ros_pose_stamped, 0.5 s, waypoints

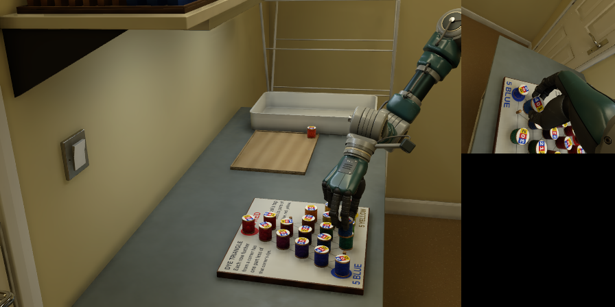R 673 -97 117, 5 1 -100, 99 13 5, 24, tips 15 27 124, 23 66 125, 6 67 125, -10 43 56, -22 41 51. Base. Camera 1589 512 708, -64 -68 -37, -72 69 -4
pose: {position: {x: 0.6727, y: -0.0973, z: 0.1173}, orientation: {x: 0.661, y: 0.750, z: 0.018, w: 0.017}}
gripper: {position: 0.0244}
thumb: {thumb_x: 0.0147, thumb_y: 0.0274, thumb_z: 0.1243}
index: {index_x: 0.0234, index_y: 0.0662, index_z: 0.1253}
middle: {middle_x: 0.0056, middle_y: 0.0675, middle_z: 0.1252}
ring: {ring_x: -0.0101, ring_y: 0.0431, ring_z: 0.0560}
little: {little_x: -0.0217, little_y: 0.0415, little_z: 0.0506}
base: {forward: 0.0000, left: 0.0000, turn_left: 0.000}

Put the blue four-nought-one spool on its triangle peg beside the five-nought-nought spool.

pose: {position: {x: 0.6727, y: -0.0973, z: 0.0823}, orientation: {x: 0.661, y: 0.750, z: 0.018, w: 0.017}}
gripper: {position: 0.0097}
thumb: {thumb_x: 0.0147, thumb_y: 0.0414, thumb_z: 0.1203}
index: {index_x: 0.0227, index_y: 0.0600, index_z: 0.1233}
middle: {middle_x: 0.0064, middle_y: 0.0604, middle_z: 0.1221}
ring: {ring_x: -0.0102, ring_y: 0.0433, ring_z: 0.0558}
little: {little_x: -0.0213, little_y: 0.0415, little_z: 0.0506}
base: {forward: -0.0004, left: -0.0004, turn_left: 0.000}
